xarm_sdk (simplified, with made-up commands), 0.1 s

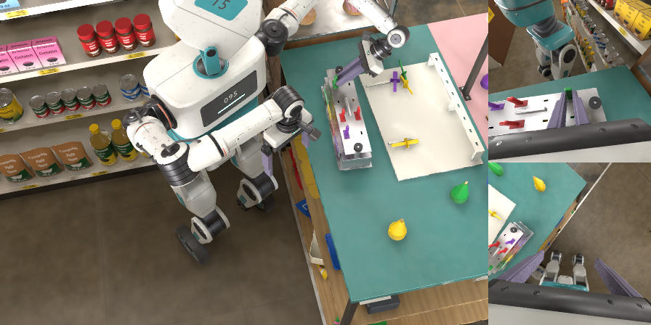R 373 14 367, 0 0 -100, 0 -100 0, 128. L 163 455 136, -38 -56 -73, -83 56 0, 15. Base. Camera 964 -540 1728, -42 29 -86, 64 76 -6
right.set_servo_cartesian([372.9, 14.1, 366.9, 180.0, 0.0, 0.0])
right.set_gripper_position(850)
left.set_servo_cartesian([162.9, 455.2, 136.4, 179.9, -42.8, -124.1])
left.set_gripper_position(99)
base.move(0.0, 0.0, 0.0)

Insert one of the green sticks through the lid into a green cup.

right.set_servo_cartesian([372.9, 14.0, 366.9, 180.0, 0.0, 0.0])
left.set_servo_cartesian([164.1, 455.7, 131.6, 180.0, -42.5, -124.1])
left.set_gripper_position(60)
